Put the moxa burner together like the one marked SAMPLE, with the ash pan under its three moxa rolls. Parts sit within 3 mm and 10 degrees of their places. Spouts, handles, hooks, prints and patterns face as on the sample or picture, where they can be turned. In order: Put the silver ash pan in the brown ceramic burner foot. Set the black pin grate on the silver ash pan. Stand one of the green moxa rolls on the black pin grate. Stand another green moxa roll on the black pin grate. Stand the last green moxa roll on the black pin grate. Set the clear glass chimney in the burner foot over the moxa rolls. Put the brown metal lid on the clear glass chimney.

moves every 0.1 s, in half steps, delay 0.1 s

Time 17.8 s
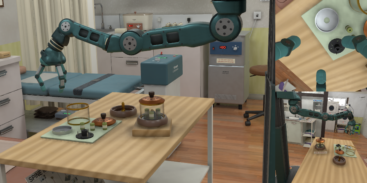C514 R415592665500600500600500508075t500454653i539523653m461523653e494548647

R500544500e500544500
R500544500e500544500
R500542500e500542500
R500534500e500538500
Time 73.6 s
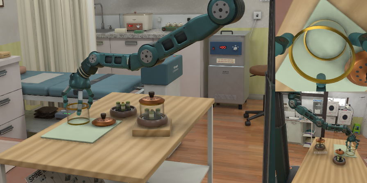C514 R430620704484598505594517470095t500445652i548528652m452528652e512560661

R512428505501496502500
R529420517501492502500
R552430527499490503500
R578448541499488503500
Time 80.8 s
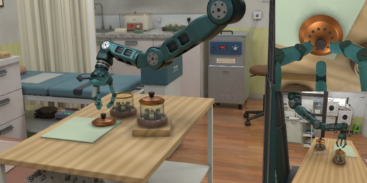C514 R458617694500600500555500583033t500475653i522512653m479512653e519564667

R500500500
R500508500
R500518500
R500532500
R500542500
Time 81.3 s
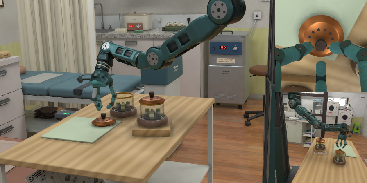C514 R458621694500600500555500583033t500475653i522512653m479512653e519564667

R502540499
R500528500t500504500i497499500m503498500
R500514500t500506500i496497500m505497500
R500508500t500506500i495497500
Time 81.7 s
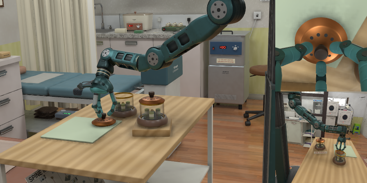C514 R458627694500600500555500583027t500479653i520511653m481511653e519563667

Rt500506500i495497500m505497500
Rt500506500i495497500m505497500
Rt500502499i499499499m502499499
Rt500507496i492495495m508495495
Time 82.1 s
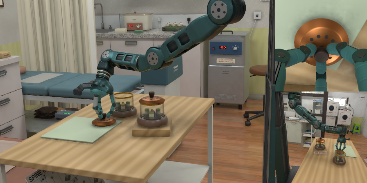C514 R458628694500600500555500583020t500483654i517510653m484509654e519563667

Rt500512493i485492491m515492491
Rt500515492i482490489m518490489
hold
Ri483490490
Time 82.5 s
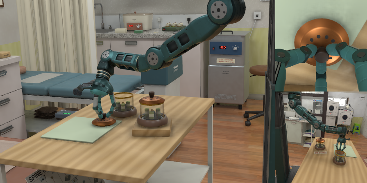C514 R458628694500600500555500583018t500484652i516509652m485509652e519564667

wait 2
R499488498
R500476500
R500456500500506500500
R502438504500514500500
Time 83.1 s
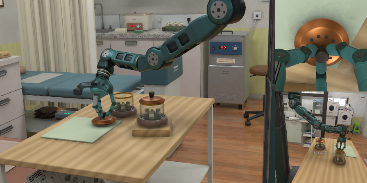C514 R458623694500600500557500582018t500484652i516509652m485509652e519564667

R504426512500522500500
R508424520500530500500
R514430531500536500500
R519442540500536500500
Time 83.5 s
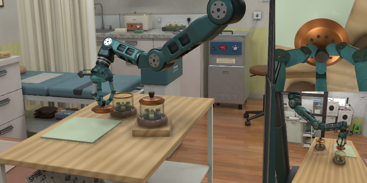C514 R460608698500600500572500570018t500484652i516509652m485509652e521565668

R521454550500536500500
R522462556500536500500
R525470561499536498500
R527476565500534500500
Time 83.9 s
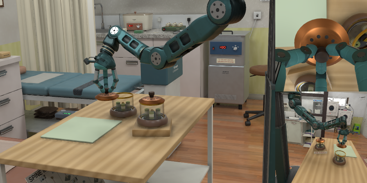C514 R464601707500600500585500552018t500484652i516509652m485509652e524563673

R527484565500530500500
R527492560500526500500
R520498546500516500500
R512502528
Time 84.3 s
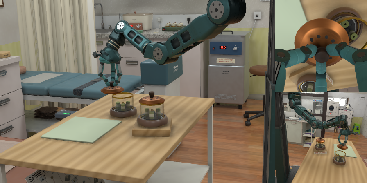C514 R469598720500600499594500533018t500484652i516509652m485509652e527560679

R504502512500502500500
hold
R500498500
hold
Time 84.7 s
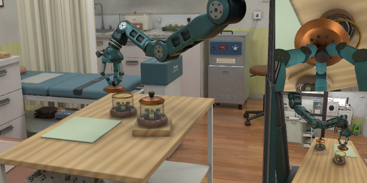C514 R470599722500600499595500532018t500484652i516509652m485509652e527559680

hold
R507498505
R513498511
R527502522
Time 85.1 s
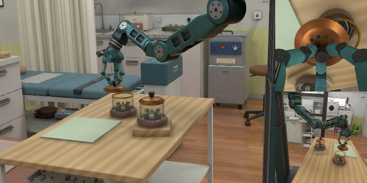C514 R471599723500600499595500532018t500484652i516509652m485509652e528559680

R536508531
R535522529
R528530524502500499500
R515532512
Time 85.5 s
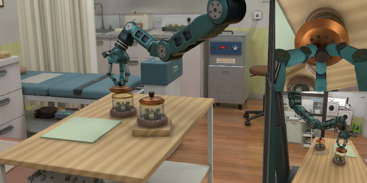C514 R478602729500600499595500532018t500484652i516509652m485509652e532560683

R506526503
R499520498m518491490
R499516498m518491490
Rm518491490
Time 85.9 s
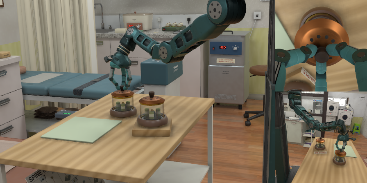C514 R479607730500600500595500532018t500484652i516509652m485509652e533561682

R500502500m518491490
Rm518491490
Rm518491490
Rt500510495i487493493m514493493
Rt500503499i495498498m505498498
Rt500499500i501500500m499500500
Rt500499500m499501500
R500502500t500498500i501501500m499501500
Rt500498500i502501500m498501500
Rt500497500i503502500m497502500
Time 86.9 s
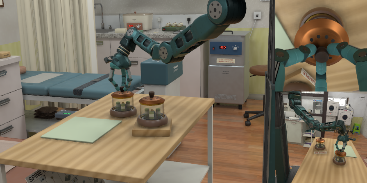C514 R479608730500600500595500532023t500481653i518510652m483510652e533561682

hold
Rt500497500i501501500
hold
R500498500t500497500i501501500m498501500
R500488500t500492500i506504500m493504500
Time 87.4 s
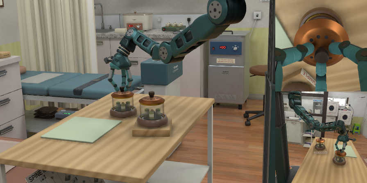C514 R479608730500600500595500532030t500477653i520512652m480512652e533561682

R499474498t500487500i511506500m489506500
R495454494500496500500t500484500i514508500m486508500
R488438486500492500500t500484500i515508500m486508500
R470436468500486500500m490506500
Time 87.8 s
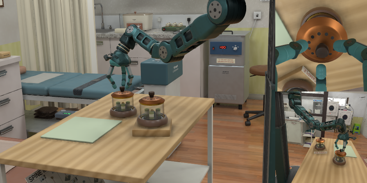C514 R478599728500600500594500534063t500459653i534520652m466520653e531559683

R453446448500484500500
R438464429500482500500
R433478422500482500500
R435490428500484500500
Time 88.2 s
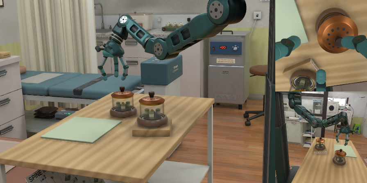C514 R468591718500600500590500544074t500454653i539523652m461523652e524557678

R445494438498486501500
R462498457
R476498472500496500500
R489500488500498500500
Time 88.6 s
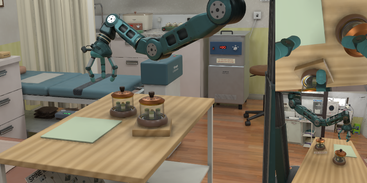C514 R457590706500600500586500551075t500454653i539523652m461523652e518556673

hold
hold
hold
hold
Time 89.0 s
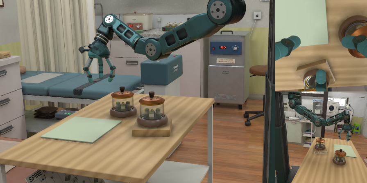C514 R457590705500600500586500552075t500454653i539523652m461523652e518555673

hold
hold
hold
hold
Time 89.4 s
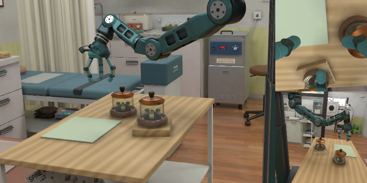C514 R457590705500600500586500552075t500454653i539523652m461523652e518555673

hold
hold
hold
hold
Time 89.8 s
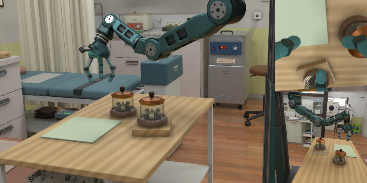C514 R457590705500600500586500552075t500454653i539523652m461523652e518556673

done
